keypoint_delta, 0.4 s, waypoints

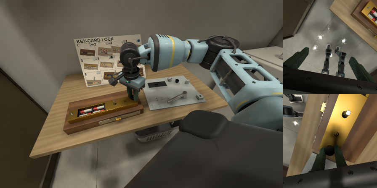R -41 355 359, 0 100 0, -81 0 59, 24. L -291 163 21, 0 100 0, 76 0 65, 110. Base. Head -40 43. Camera 446, 0 69 73, 100 0 0

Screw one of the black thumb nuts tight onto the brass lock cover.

R499500500469500491532500509 L500500500 B500500500
